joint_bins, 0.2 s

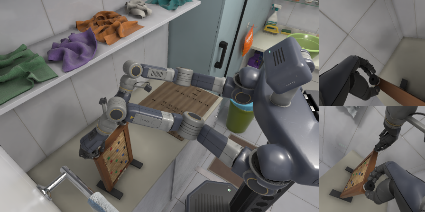R joints 13 90 -56 52 85 -83 -28, 623 -26 1145, 0 0 -100, 44 90 0, 22, tips 13 28 125, 24 65 125, 7 65 125, -10 43 56, -22 42 51. L joints -33 91 58 50 -81 -80 21, 689 153 1143, 0 0 -100, -83 -56 0, 34, tips 15 -22 125, 23 -71 125, 6 -71 126, -10 -40 66, -22 -39 60. Torso joints 608. Base. Camera 377 571 1852, 9 -70 -70, -99 -14 0

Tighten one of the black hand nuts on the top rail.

129 128 126 129 130 130 128 18 129 128 128 128 128 128 128 128 128 128 128 128 128 128 128 128 128 128 127 128 128 129 91 128 128 128 128 128 128 128 128 128 128 128 128 128 128 128 128 128 128 128
